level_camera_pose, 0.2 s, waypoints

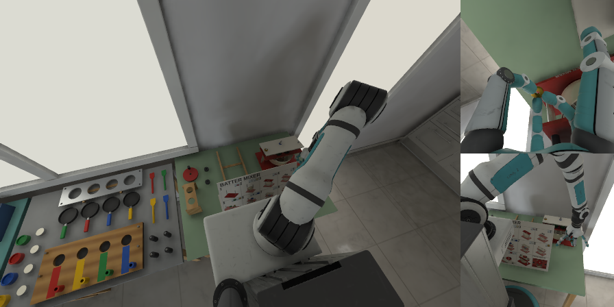R 448 887 516, 1 100 1, -44 0 90, 16, tips 0 -15 131, 99 -32 139, 9 13 132, -10 13 132, -98 -32 141. Base. Camera 1795, 0 83 56, 100 0 0
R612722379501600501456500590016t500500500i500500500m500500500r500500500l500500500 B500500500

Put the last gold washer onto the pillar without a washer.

R611710386500600500450500587001t500513490i493502504m492489490r508488490l505502503
